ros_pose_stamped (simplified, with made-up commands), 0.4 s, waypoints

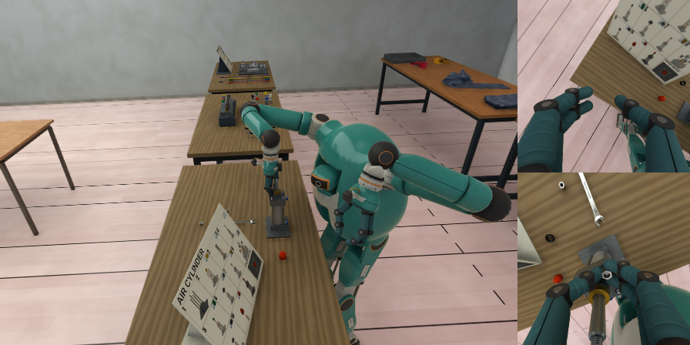R 342 -75 184, 1 -1 -100, -68 -74 0, 1, tips 0 -9 145, 12 8 146, -12 10 145. L 332 422 336, 42 8 -91, 16 -99 -2, 30, tips 0 24 146, 12 -23 147, -12 -23 147. Base. Camera 778 973 940, -30 -81 -51, -93 36 -3
right_pose: {position: {x: 0.3420, y: -0.0747, z: 0.1838}, orientation: {x: 0.932, y: -0.364, z: 0.006, w: 0.004}}
right_gripper: {position: 0.0007}
right_thumb: {thumb_x: 0.0000, thumb_y: -0.0091, thumb_z: 0.1449}
right_index: {index_x: 0.0115, index_y: 0.0080, index_z: 0.1462}
right_middle: {middle_x: -0.0115, middle_y: 0.0096, middle_z: 0.1455}
left_pose: {position: {x: 0.3320, y: 0.4218, z: 0.3360}, orientation: {x: -0.973, y: -0.078, z: -0.216, w: 0.025}}
left_gripper: {position: 0.0302}
left_thumb: {thumb_x: 0.0000, thumb_y: 0.0242, thumb_z: 0.1456}
left_index: {index_x: 0.0115, index_y: -0.0232, index_z: 0.1466}
left_middle: {middle_x: -0.0115, middle_y: -0.0230, middle_z: 0.1466}
base: {forward: 0.0000, left: 0.0000, turn_left: 0.000}

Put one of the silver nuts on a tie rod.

right_pose: {position: {x: 0.3422, y: -0.0748, z: 0.1865}, orientation: {x: 0.931, y: -0.364, z: 0.005, w: 0.004}}
right_gripper: {position: 0.0106}
right_thumb: {thumb_x: 0.0000, thumb_y: -0.0147, thumb_z: 0.1452}
right_index: {index_x: 0.0115, index_y: 0.0134, index_z: 0.1465}
right_middle: {middle_x: -0.0115, middle_y: 0.0153, middle_z: 0.1458}
left_pose: {position: {x: 0.3320, y: 0.4217, z: 0.3360}, orientation: {x: -0.973, y: -0.078, z: -0.217, w: 0.026}}
left_gripper: {position: 0.0300}
left_thumb: {thumb_x: 0.0000, thumb_y: 0.0248, thumb_z: 0.1458}
left_index: {index_x: 0.0115, index_y: -0.0233, index_z: 0.1465}
left_middle: {middle_x: -0.0115, middle_y: -0.0227, middle_z: 0.1467}
